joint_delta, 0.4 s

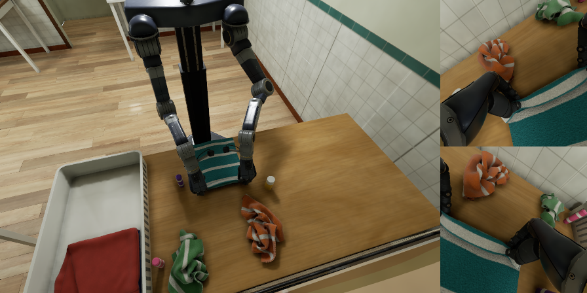R joints -4 34 -7 54 7 -53 13, 631 -96 831, -5 17 -98, 100 0 -6, 3, tips 17 31 125, 21 48 125, 2 49 126, -12 47 122, -28 48 109. L joints 20 49 -73 54 33 -45 43, 633 84 832, -5 -17 -98, -100 0 5, 2, tips 16 -33 124, 21 -49 125, 4 -51 125, -12 -47 122, -28 -49 109. Torso joints 670. Base. Camera 1045 -125 1733, -58 15 -80, 26 96 -1

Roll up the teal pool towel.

R503415496580461650506497t502535485i498482492m503490495r500500500l500501500 L558428480578261596631498t503467486i498518491m501511495r500499500l500500500 B500500500
